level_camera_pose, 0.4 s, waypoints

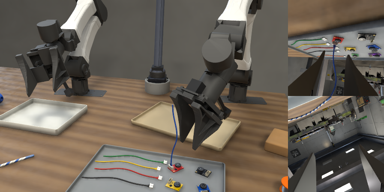R -286 262 711, -2 22 -98, 98 -20 -6, 75. L 104 320 535, -55 74 -39, 58 0 -81, 37. Camera 1229, 0 36 93, 100 0 0
R429566428498522402598480494075 L526580384445574461558500419037

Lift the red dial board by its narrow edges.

L521585380445573460559500419037
